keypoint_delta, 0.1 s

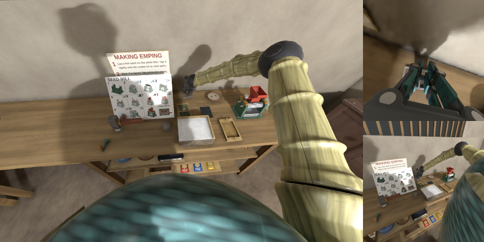R 51 630 865, -12 78 61, 98 1 17, 13. Camera 675, 0 77 64, 100 0 0

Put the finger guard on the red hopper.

R500494499513500503488499498
